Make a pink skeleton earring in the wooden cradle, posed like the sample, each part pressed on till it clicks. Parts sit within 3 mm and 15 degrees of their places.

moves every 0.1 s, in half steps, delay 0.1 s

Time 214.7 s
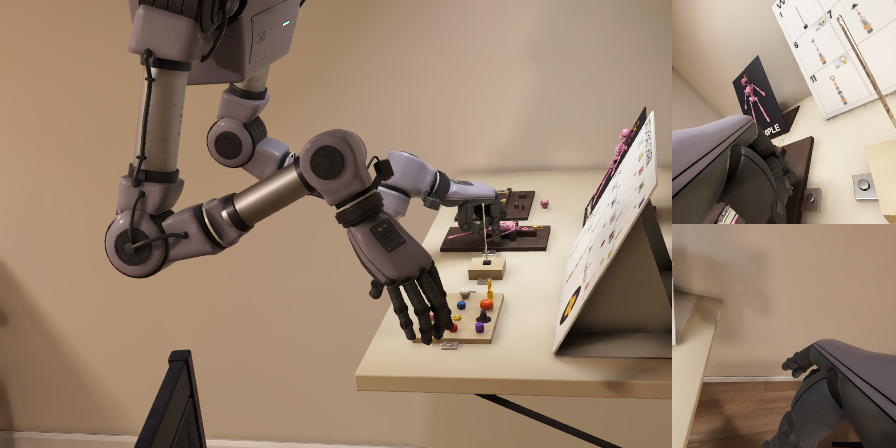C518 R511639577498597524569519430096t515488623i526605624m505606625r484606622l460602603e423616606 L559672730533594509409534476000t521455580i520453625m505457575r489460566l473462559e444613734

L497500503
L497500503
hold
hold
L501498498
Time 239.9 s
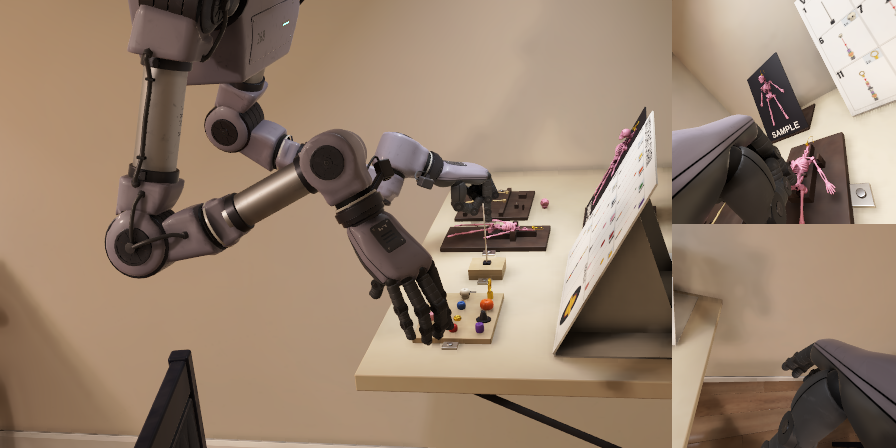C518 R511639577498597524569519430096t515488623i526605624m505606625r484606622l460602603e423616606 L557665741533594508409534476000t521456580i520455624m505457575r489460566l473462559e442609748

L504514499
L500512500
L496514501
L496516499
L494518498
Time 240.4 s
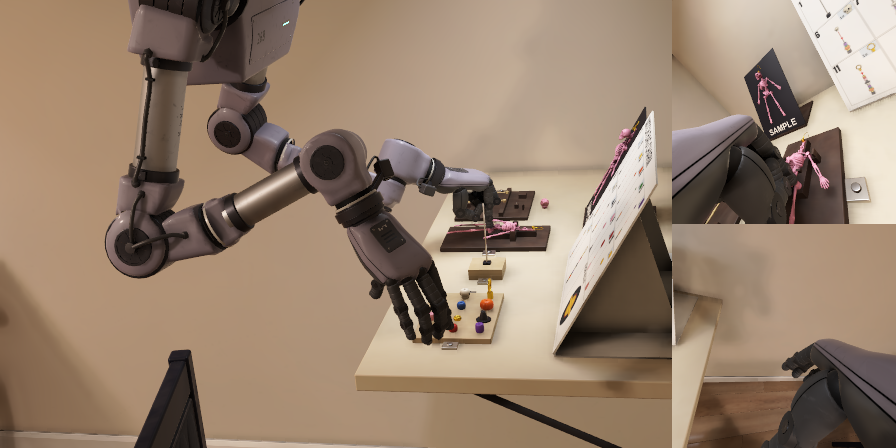C518 R511639577498597524569519430096t515488623i526605624m505606625r484606622l460602603e423616606 L558669741533594509409534476000t521456580i520455624m505457575r489460566l473462559e443610747

L492522499i500498501
L492522499
L493520502i500497501
Li500497501
Li500496501
L497512503
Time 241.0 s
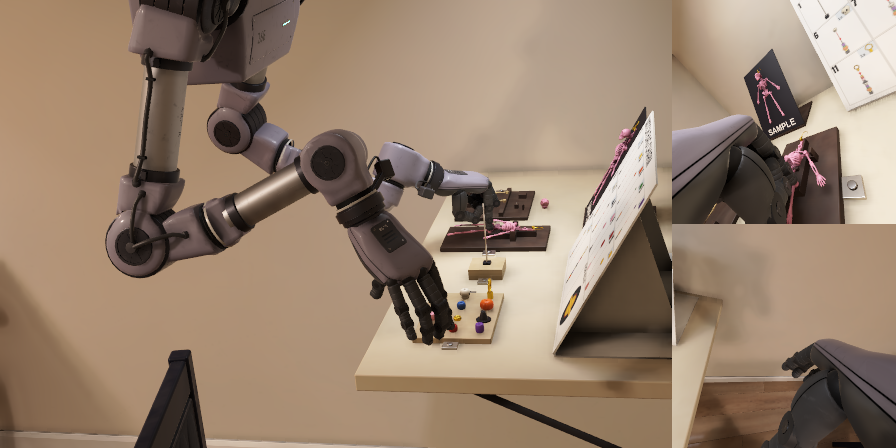C518 R512639577498597524569519430096t515488623i526605624m505606625r484606622l460602603e423616606 L557670741534594509409535476000t521456580i520455624m505457575r489460566l473462559e443610747

L499506502
L501498503
L503490505i500495502
L506478515
L509472524
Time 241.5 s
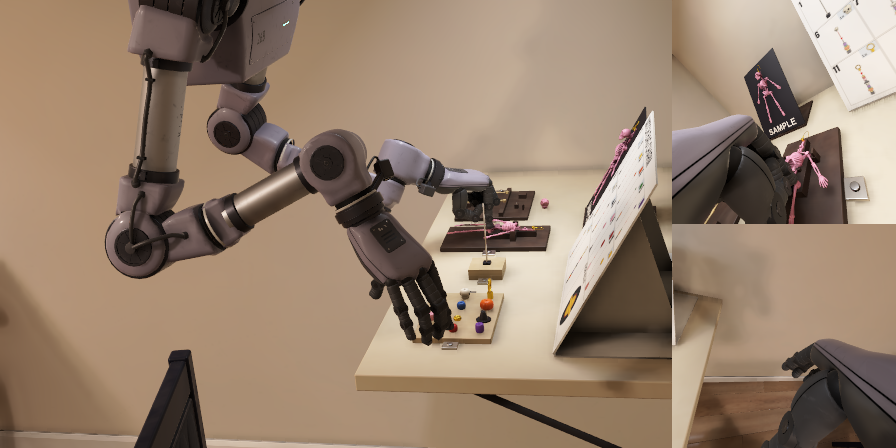C518 R511639577498597524569519430096t515488623i526605624m505606625r484606622l460602603e423616606 L557669741533594509409534476000t521456580i520453624m505457575r489460566l473462559e443610747

L507484530i500501500
L506500527
L503506516i500502499
L503502505
hold
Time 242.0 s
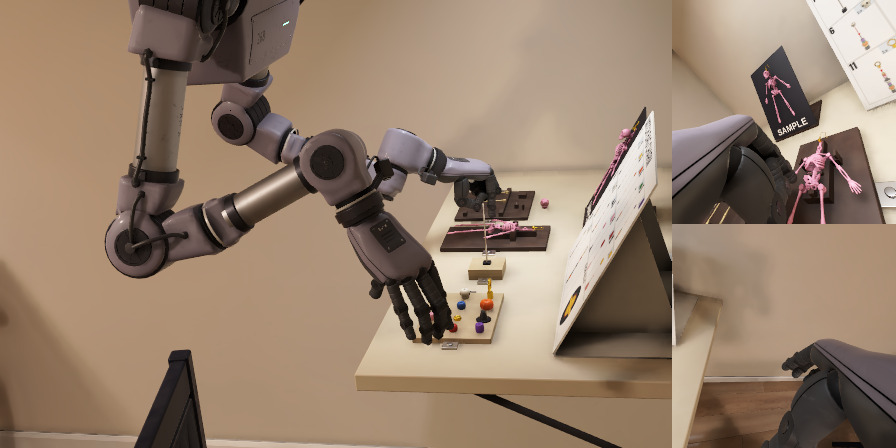C518 R511639577498597524569519430096t515488623i526605624m505606625r484606622l460602603e423616606 L559666748533594509409534476000t521456580i520453625m505457575r489460566l473462559e445607755

hold
L501506498
L501514498499500497500
L501516498
L500512500
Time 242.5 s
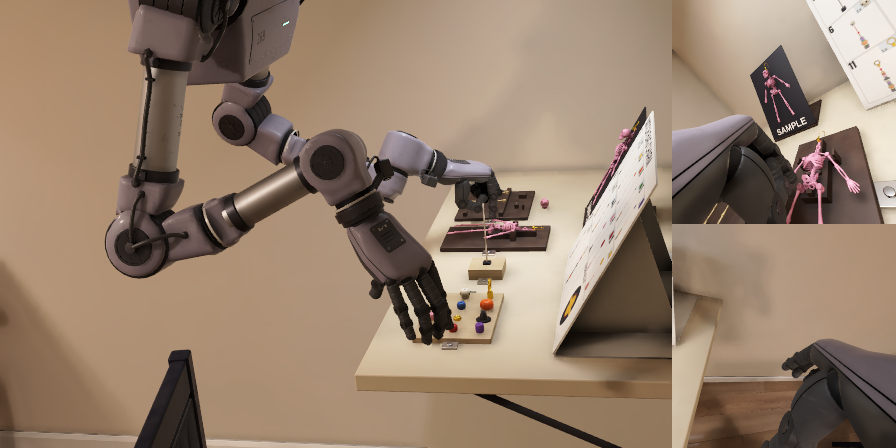C518 R511639577498597524569519430096t515488623i526605624m505606625r484606622l460602603e423616606 L559667747534594509409535476000t521456580i520453624m505457575r489460566l473462559e445608755

L498514499
L494516498
L492518497i500497501
L492522499
L492520499i500497501
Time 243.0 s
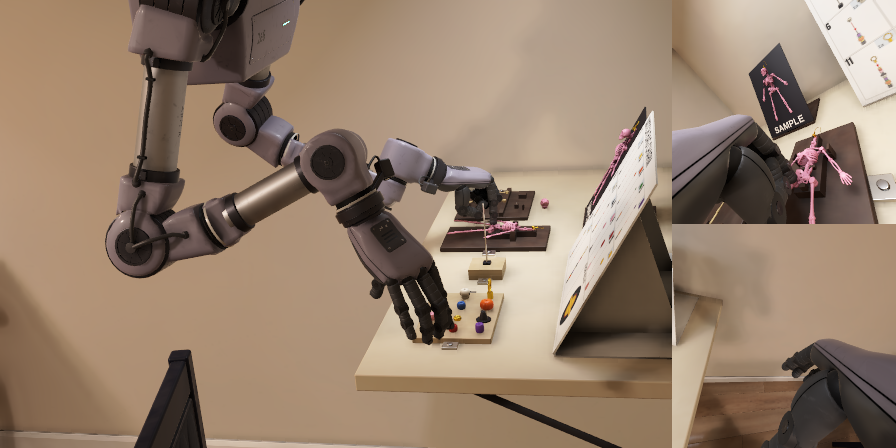C518 R512639577498597524569519430096t515488623i526605624m505606625r484606622l460602603e423616606 L559669747535593509410536476000t521456580i521452625m505457575r489460566l473462559e445608754

Li500503499
hold
hold
L496512501i500504499
L497504501
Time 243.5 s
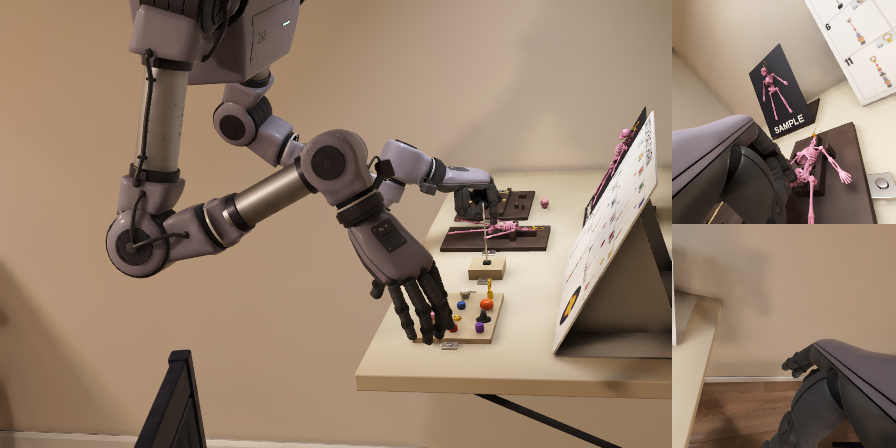C518 R512639577498597524569519430096t515488623i526605624m505606625r484606622l460602603e423616606 L559670747535593508410536476000t521456580i521451625m505457575r489460566l473462559e445608754

L499498502i500501499
L501490503i500503498
L504480501i500504498
L502472501i500500501
L500466500
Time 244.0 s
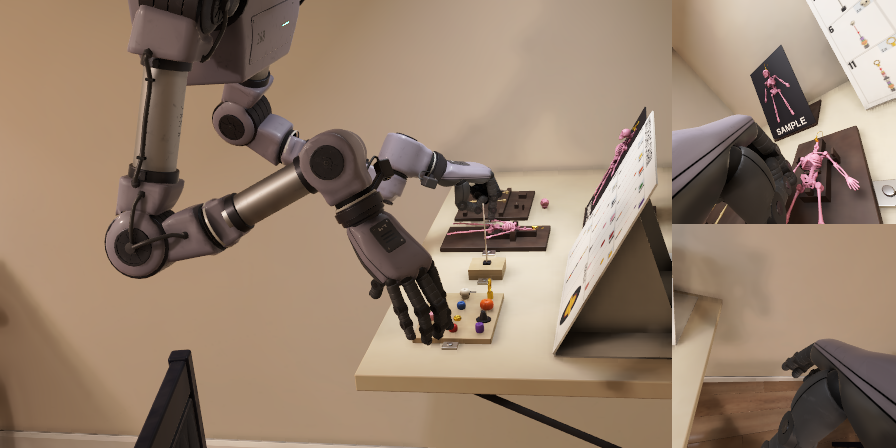C518 R511639577498597524569519430096t515488623i526605624m505606625r484606622l460602603e423616606 L560666747534594508409535476000t521456580i520456623m505457575r489460566l473462559e445608755

L500462500i500498501
L500460500
L498466499
L500480500
hold
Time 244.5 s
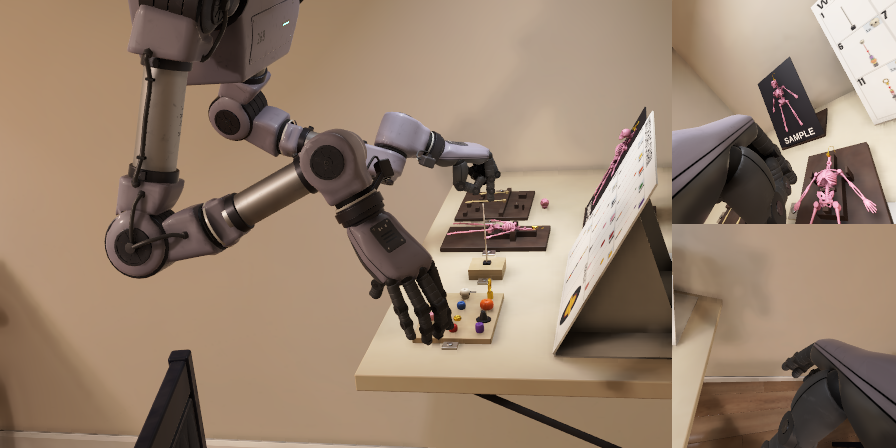C518 R511639577498597524569519430096t515488623i526605624m505606625r484606622l460602603e423616606 L559657747534594508409535476000t521456580i520453624m505457575r489460566l473462559e443606758

hold
L500500500
Li500499500
Lt500500508i501491503
Lt498509529i503472505
Lt495533542i504455502
Lt494551533i504455498
